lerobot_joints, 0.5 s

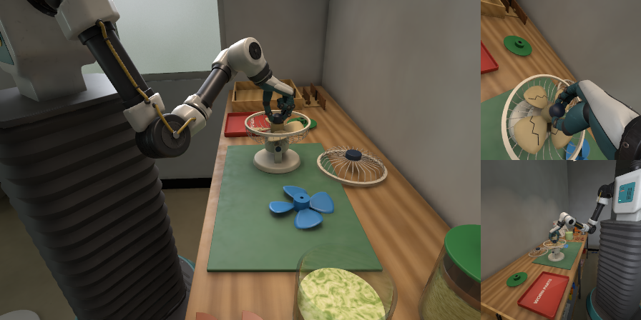R joints 4 20 115 0 -87 33, 439 -361 177, 0 -1 -100, 87 -48 0, 24, tips 15 27 124, 24 67 126, 6 65 125, -10 40 61, -21 40 55. Torso joints 433. Base. Camera -258 -802 490, 66 57 -49, 63 -77 -5
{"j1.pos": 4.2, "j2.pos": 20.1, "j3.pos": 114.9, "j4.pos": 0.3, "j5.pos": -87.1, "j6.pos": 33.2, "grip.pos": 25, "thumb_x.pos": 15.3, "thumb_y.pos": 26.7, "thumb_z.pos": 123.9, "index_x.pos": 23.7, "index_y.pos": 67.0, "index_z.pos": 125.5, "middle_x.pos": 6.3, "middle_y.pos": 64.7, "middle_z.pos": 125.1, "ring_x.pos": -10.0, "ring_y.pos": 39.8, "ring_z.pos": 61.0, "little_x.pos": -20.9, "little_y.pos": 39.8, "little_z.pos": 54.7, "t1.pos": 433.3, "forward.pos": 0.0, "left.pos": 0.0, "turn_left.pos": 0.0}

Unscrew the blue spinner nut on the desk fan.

{"j1.pos": 0.9, "j2.pos": 46.7, "j3.pos": 112.1, "j4.pos": 56.6, "j5.pos": -69.6, "j6.pos": -11.9, "grip.pos": 9, "thumb_x.pos": 16.4, "thumb_y.pos": 38.1, "thumb_z.pos": 121.4, "index_x.pos": 22.7, "index_y.pos": 58.5, "index_z.pos": 123.6, "middle_x.pos": 6.3, "middle_y.pos": 59.2, "middle_z.pos": 123.1, "ring_x.pos": -9.9, "ring_y.pos": 40.9, "ring_z.pos": 57.2, "little_x.pos": -21.2, "little_y.pos": 41.1, "little_z.pos": 51.6, "t1.pos": 433.3, "forward.pos": 0.1, "left.pos": 0.1, "turn_left.pos": 0.0}
